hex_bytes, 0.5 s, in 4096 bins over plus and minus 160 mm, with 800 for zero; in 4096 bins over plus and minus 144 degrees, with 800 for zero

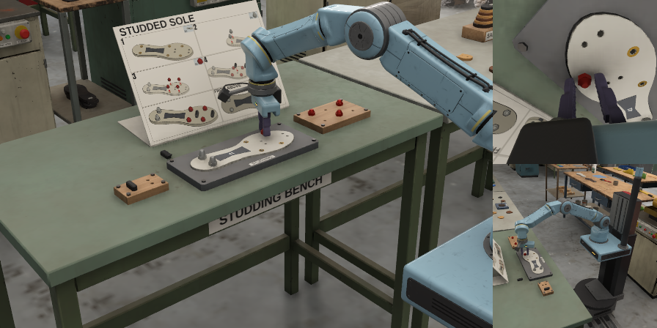R 22 688 1560, 0 100 0, 25 0 -97, 26. Base. Camera 1608, -1 45 89, 100 3 0

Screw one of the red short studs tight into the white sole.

7868448008038004C5A48800800800
